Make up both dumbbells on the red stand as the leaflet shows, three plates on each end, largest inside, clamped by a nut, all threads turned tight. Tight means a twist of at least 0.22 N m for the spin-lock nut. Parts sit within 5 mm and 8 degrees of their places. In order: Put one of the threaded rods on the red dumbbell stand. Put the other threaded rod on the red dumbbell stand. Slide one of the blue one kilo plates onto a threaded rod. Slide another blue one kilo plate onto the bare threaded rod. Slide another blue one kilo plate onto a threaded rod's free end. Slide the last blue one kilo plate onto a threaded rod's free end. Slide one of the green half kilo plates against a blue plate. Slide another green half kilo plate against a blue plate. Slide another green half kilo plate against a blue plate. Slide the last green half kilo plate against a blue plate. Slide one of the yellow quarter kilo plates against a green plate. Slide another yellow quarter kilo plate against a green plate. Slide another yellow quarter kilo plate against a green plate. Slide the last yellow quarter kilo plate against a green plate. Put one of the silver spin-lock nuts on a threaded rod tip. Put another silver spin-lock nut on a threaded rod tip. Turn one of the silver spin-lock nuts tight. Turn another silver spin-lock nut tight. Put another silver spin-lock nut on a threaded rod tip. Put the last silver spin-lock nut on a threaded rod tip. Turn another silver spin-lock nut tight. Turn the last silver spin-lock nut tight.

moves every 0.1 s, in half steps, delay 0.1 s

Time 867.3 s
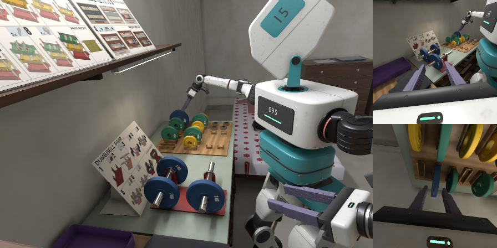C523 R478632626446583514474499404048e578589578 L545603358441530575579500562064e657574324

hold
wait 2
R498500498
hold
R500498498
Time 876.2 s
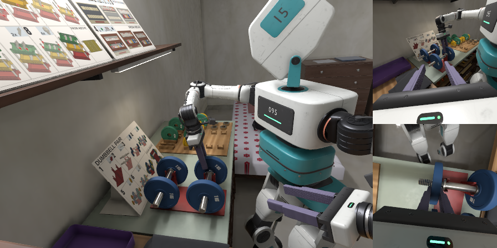C523 R504642454520598496477500403024e504573529 L545603358441530575579500562064e657574324

R499498490
hold
hold
hold
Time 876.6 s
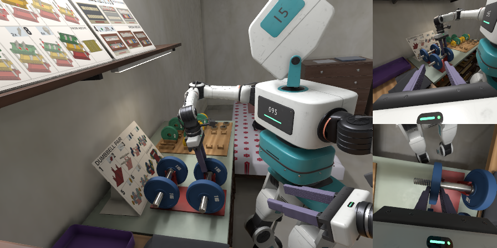C523 R503642450520598496477500403032e503573526 L545603358441530575579500562064e657574324

hold
hold
hold
R496480502
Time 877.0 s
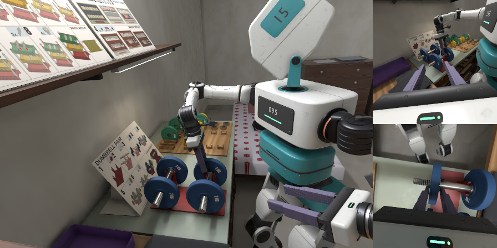C523 R503642449520598495477500403036e503573526 L545603358441530575579500562064e657574324

R492456505500500500540
R485432510500498500540
R480424520500492500540
R475446547498484502540
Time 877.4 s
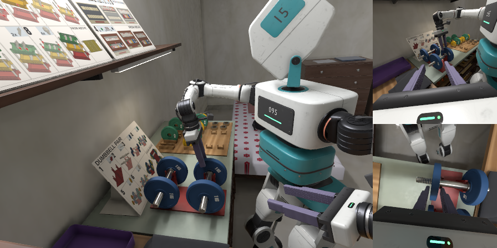C523 R502633450520598495477500403037e504570527 L545603358441530575579500562064e657574324

R470476574498474504540
R464496595498468504540e529504561
R461504603498464504540e536506566
R459508605498462504540e537510562
